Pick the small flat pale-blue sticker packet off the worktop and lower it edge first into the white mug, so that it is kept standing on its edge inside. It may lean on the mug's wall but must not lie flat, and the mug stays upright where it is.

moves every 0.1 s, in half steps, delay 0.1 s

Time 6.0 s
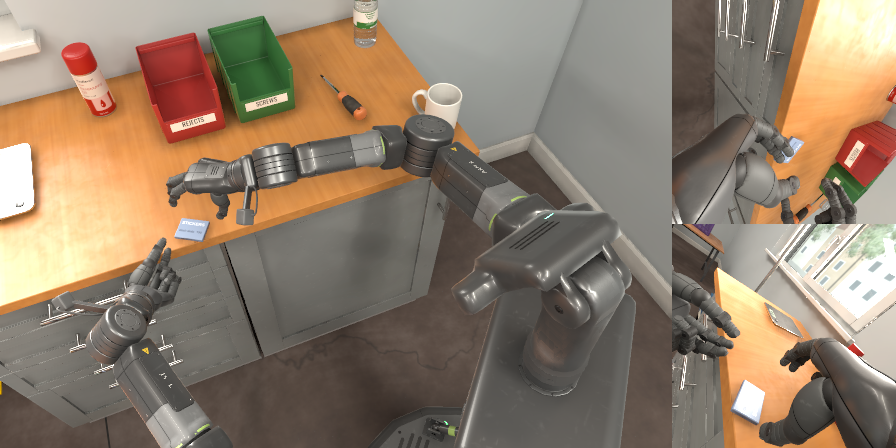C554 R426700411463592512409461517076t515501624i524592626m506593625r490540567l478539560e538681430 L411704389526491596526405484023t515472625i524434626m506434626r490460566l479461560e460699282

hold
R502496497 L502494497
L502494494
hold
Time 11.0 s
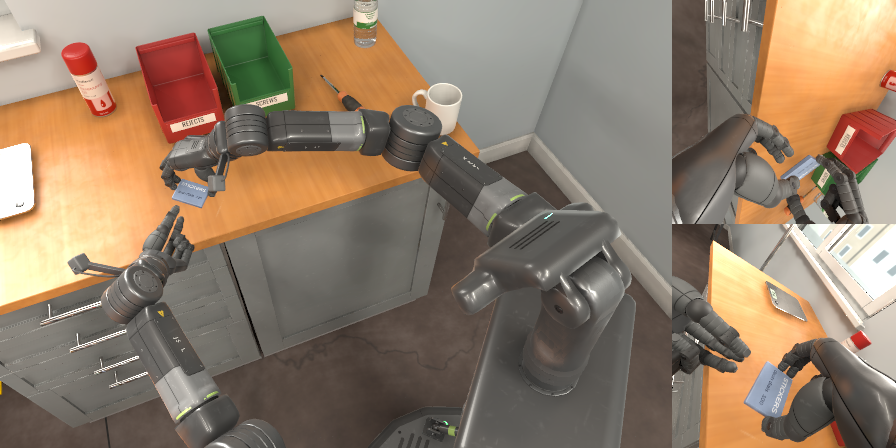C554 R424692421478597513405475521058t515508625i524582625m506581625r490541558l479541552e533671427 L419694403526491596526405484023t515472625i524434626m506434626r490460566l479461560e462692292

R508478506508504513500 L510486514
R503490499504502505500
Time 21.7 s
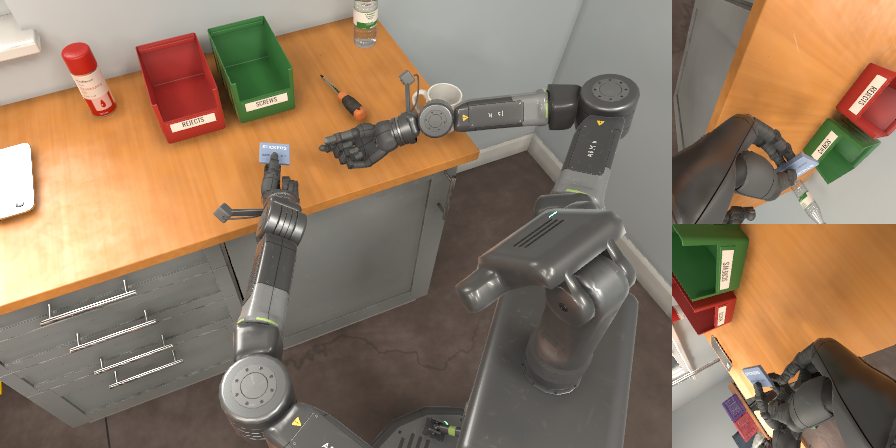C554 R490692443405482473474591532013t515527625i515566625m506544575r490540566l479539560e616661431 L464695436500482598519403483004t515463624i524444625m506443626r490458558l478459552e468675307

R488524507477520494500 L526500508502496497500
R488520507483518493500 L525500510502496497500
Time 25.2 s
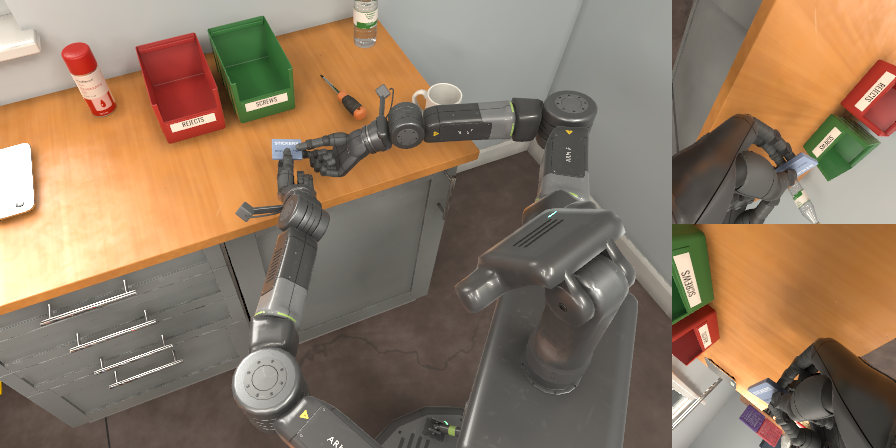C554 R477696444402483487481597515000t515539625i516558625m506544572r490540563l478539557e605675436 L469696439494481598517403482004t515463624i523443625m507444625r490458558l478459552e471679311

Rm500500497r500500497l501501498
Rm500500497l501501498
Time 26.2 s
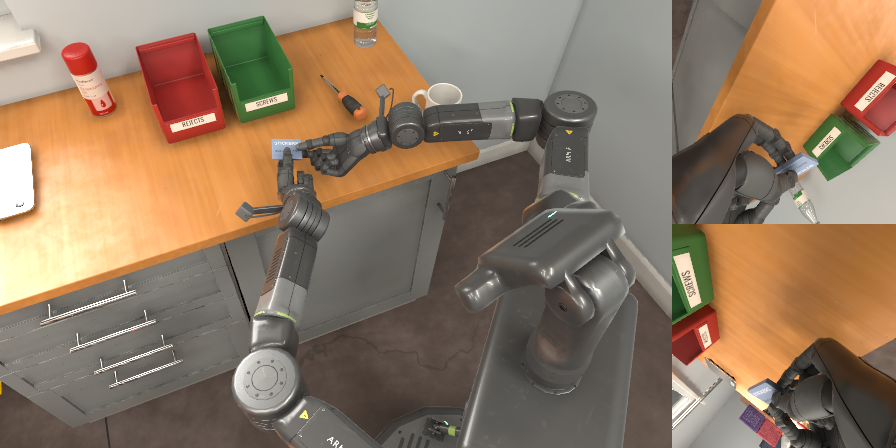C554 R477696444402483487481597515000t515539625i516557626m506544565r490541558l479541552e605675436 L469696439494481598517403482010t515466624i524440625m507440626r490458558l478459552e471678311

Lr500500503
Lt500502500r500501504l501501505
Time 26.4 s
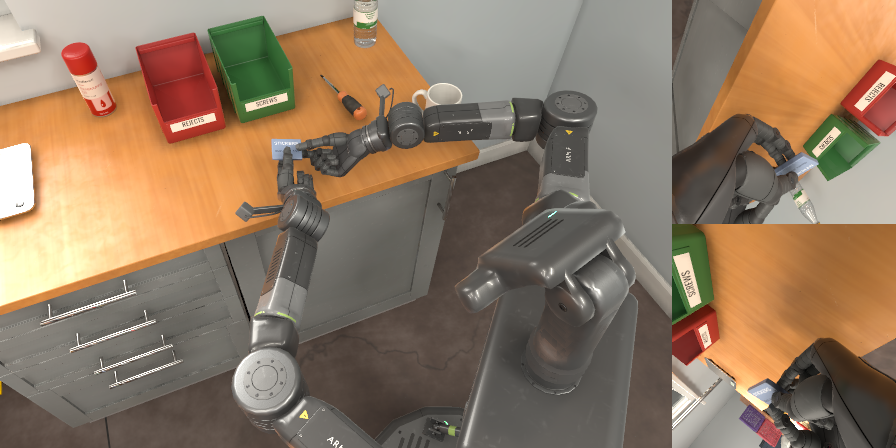C554 R477696444402483487481597515000t515539625i516557626m506544565r490543557l479541552e605675436 L469696439494481598517403482014t515468624i524439625m507438626r490458559l478459553e471678311

Li500499500r500500504l500501503
L499498487t500505500i500495500m500496500l500500503
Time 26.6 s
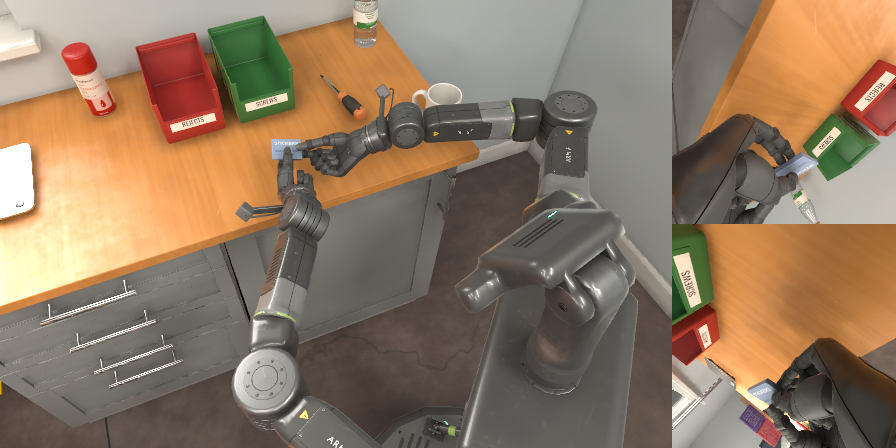C554 R477696444402483487481597515000t515539625i516557626m506544565r490543557l478541552e605675436 L469696439494481598517403482015t515468624i524438625m507437626r490459562l479460556e471678311

L497500472t500507500i500492500m499493500r500500502l500500502e482500480
L485500454r500500502e470500463
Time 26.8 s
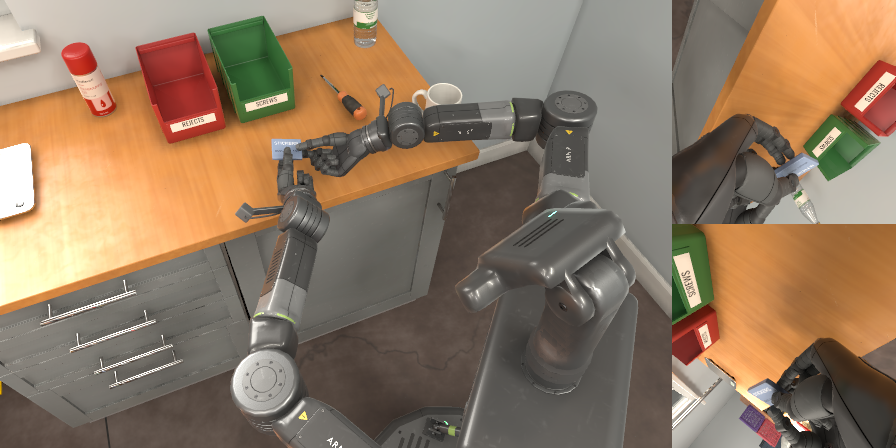C554 R477696444402483487481597515000t515539625i516557626m506544565r490543557l478541552e605675436 L469696437494481598517403482022t515472624i524434625m507434626r490458563l478460557e470679309

L467496441t500504500e462498450
L464494446i500499500m500499500r500501501l501500501e468496454
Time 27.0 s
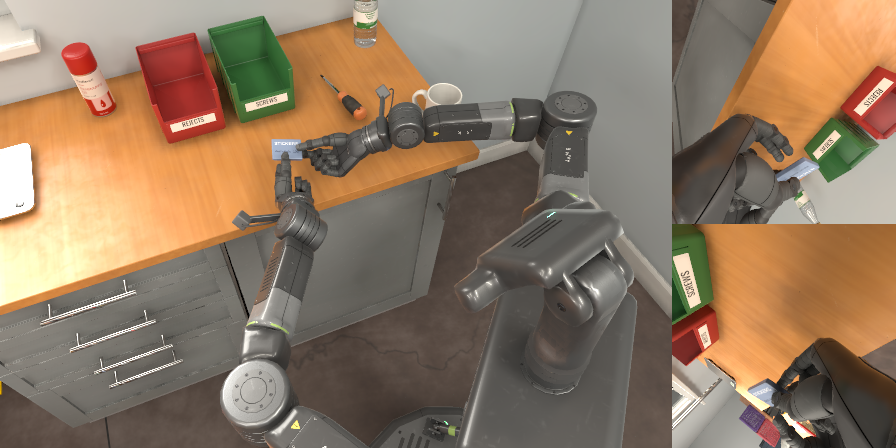C554 R477696444402483487481597515000t515539625i516557626m506544565r490543557l478541552e605675436 L466696431494481598517403482029t515475624i524431625m506431626r490458564l478460558e466679304

L478496468r500501501
Re498512499
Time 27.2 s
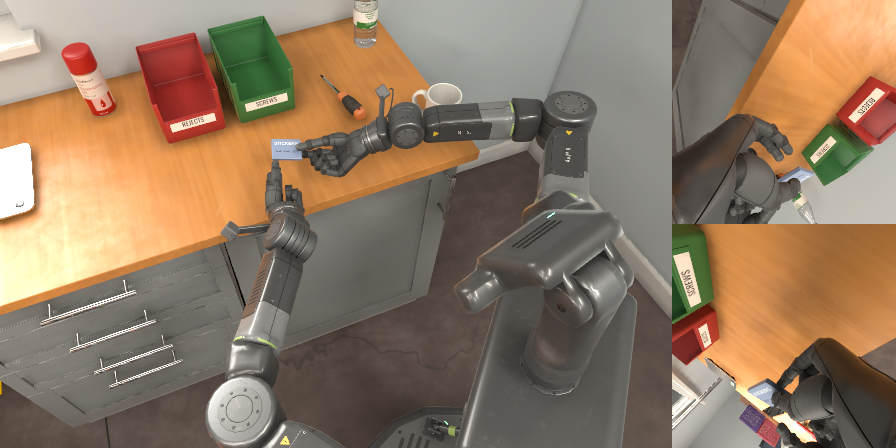C554 R477696444402483487481597515000t515539625i516557626m506544565r490543557l478541552e605675436 L463696428494480598517403482030t515475624i524431625m506431626r490459565l479460559e463678300

Lr500501501l500501501
R501500498e501520498
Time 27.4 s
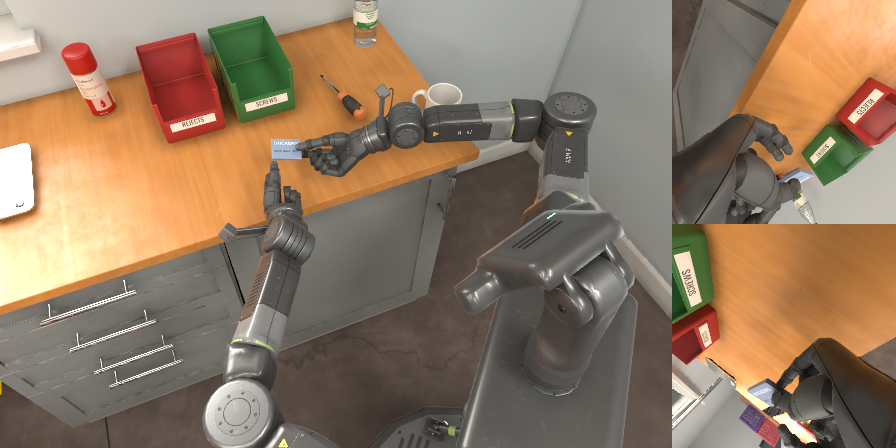C554 R477697444402483487481597515000t515539625i516557626m506544565r490543557l478541552e605677436 L463696428494481598517403482030t515476624i524431625m506431626r490460565l479460559e463678300

R501494498501500498500e498518499 L492496490
R504496498504498493500 L467490473
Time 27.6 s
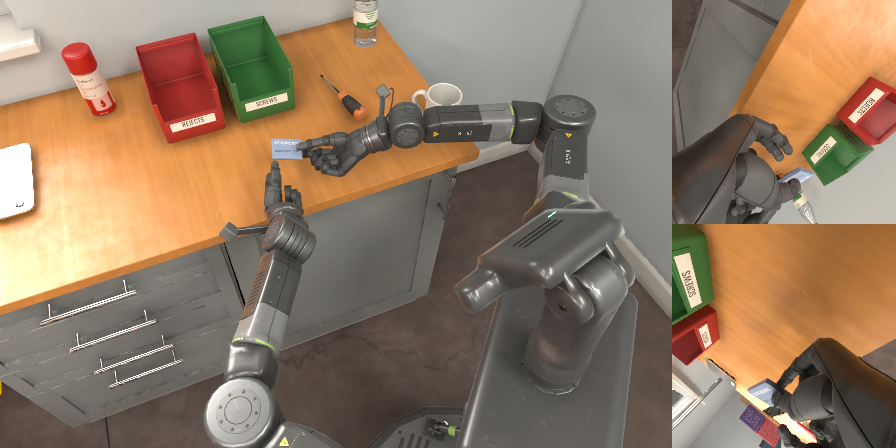C554 R477696445402484487482597515000t515539625i516557626m506544565r490543557l478541552e605678436 L463696428494481598517403482030t515476624i524431625m506431626r490460566l478461560e463678300

R509490501509494487500 L451486462
R519486508515490478500 L453486466502500501500
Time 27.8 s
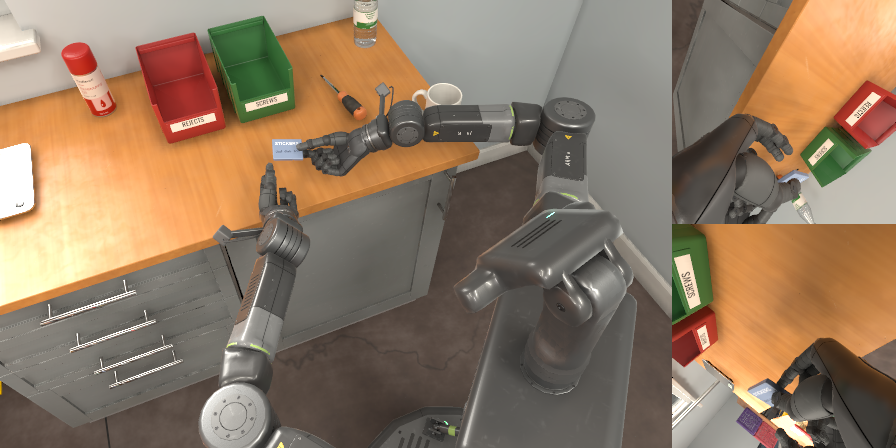C554 R478696445402488485485597517000t515539625i516557626m506544565r490543557l478541552e605678436 L458695424494481598517403482030t515476624i524431625m506431626r490460566l478461560e461677296

R532480517518488474500 L467490478
R543478522520486470500
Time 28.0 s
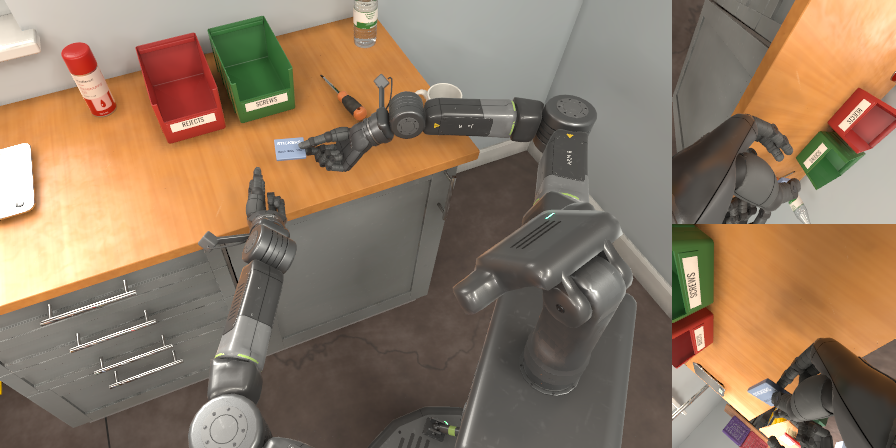C554 R480695446402498480493597523000t515539625i516557626m506544565r490543557l478541552e606675436 L454694422494480598517403481030t515476624i524431625m506431626r490460566l478461560e459676293

R551476525520486470500
R554476527521486469500
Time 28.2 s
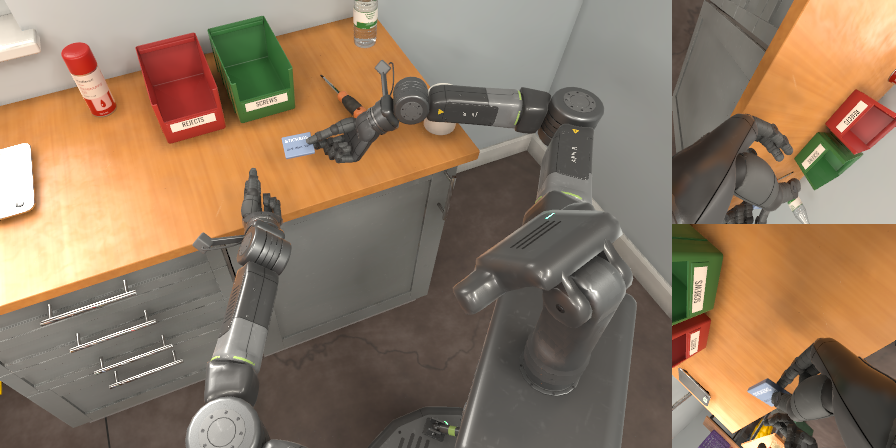C554 R485694449403510476502595530000t515539625i516557626m506544565r490543557l478541552e607670436 L454694422494480598517403481030t515476624i524431625m506431626r490460566l478461560e459676293

R556474528521486469500
R557474529521484469500
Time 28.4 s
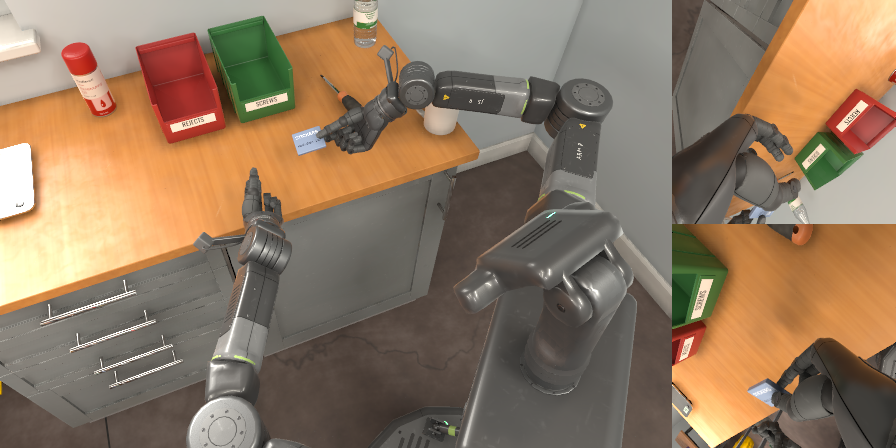C554 R491692452406522472511592537000t515539625i516557626m506544565r490543557l478541552e608666435 L454694422494480598517403481030t515476624i524431625m506431626r490460566l478461560e459676293

R559472530523484470500
R561474532521486469500
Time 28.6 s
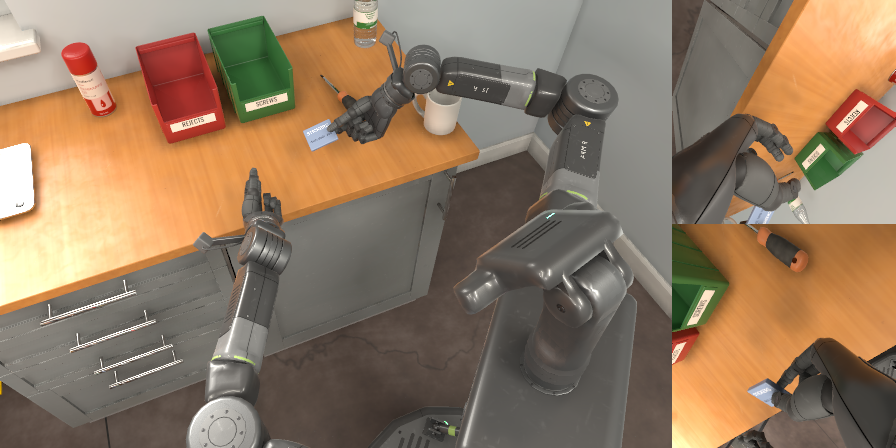C554 R497690455411534469518588545000t515539625i516557626m506544565r490543557l478541552e609663434 L454694422494480598517403481030t515476624i524431625m506431626r490460566l478461560e459676293

R562474533521486469500
R564474531521486469500
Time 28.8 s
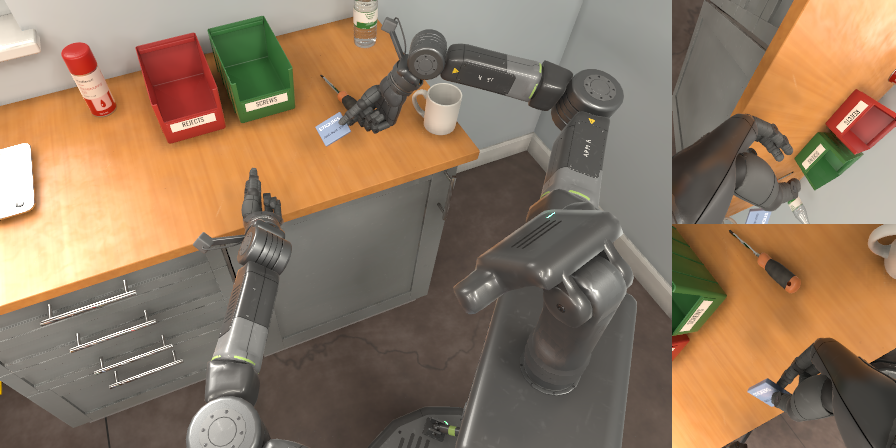C554 R503688459417546468525582552000t515539625i516557626m506544565r490543557l478541552e610660434 L454694422494480598517403481030t515476624i524431625m506431626r490460566l478461560e459676293

R564474531523486470500e506464492
R562474530523486470500e503466492 L501496496
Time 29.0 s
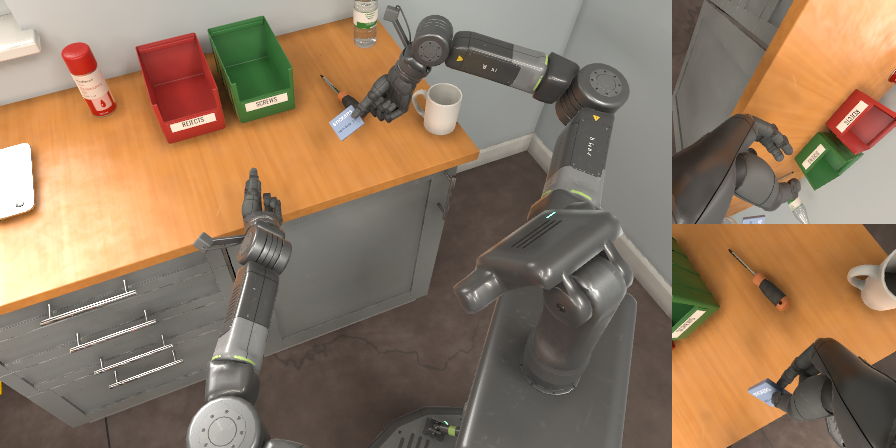C554 R510686462424557468531575559000t515539625i516557626m506544565r490543557l478541552e611656433 L454694422494480598517403481030t515476624i524431625m506431626r490460566l478461560e459676293

R564474531521486469500
R564476531521486469500
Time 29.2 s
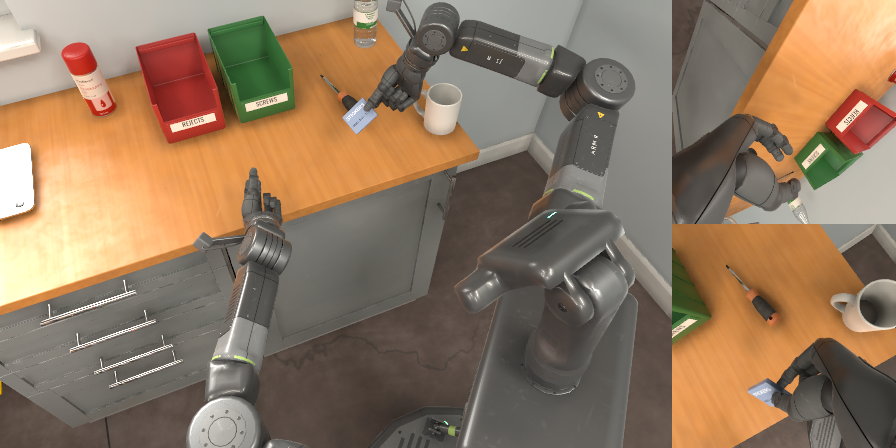C554 R517684465433567469535566566000t515539625i516557626m506544565r490543557l478541552e611652432 L454694422494480598517403481030t515476624i524431625m506431626r490460566l478461560e459676293

R564474531521486469500
R564476531521486469500
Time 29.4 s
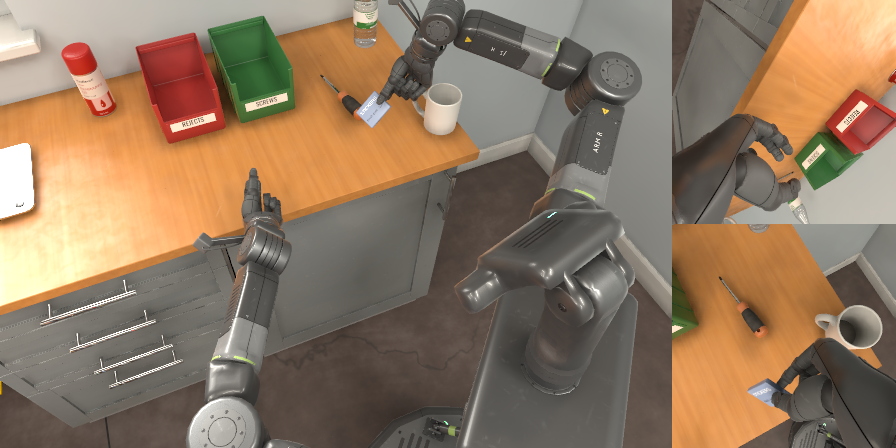C554 R523682469442576471538557573000t515539625i516557626m506544565r490543557l478541552e612648430 L454694422494480598517403481030t515476624i524431625m506431626r490460566l478461560e459676293

R564476531521486469500
R562478530521486469500
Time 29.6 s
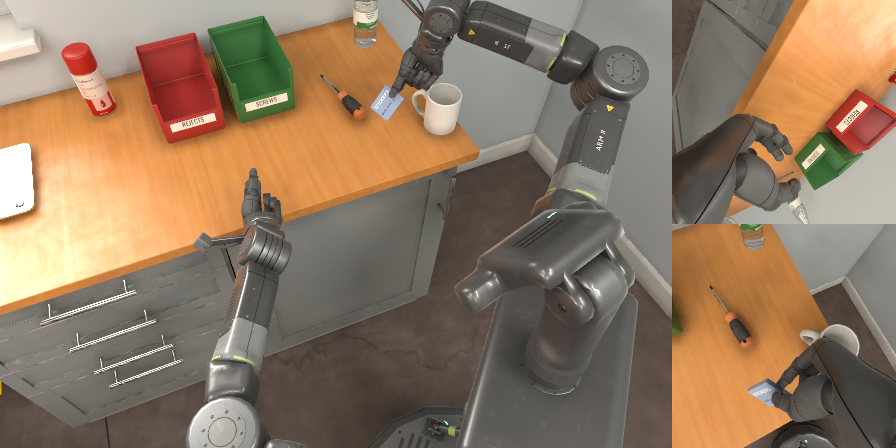C554 R530680472452584474540547578000t515539625i516557626m506544565r490543557l478541552e612644429 L454694422494480598517403481030t515476624i524431625m506431626r490460566l478461560e459676293

R562478530521486469500
R560480529521486469500
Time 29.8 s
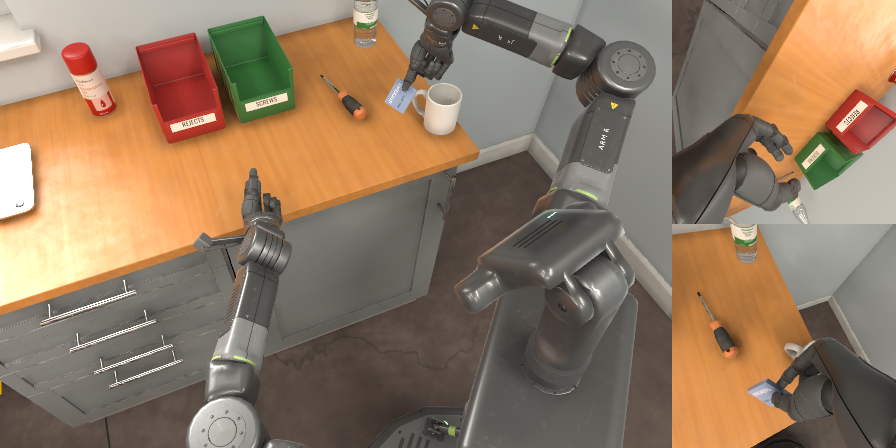C554 R537679476462590478541537583000t515539625i516557626m506544565r490543557l478541552e613641427 L454694422494480598517403481030t515476624i524431625m506431626r490460566l478461560e459676293

R560482529523486470500
R560484526523486470500
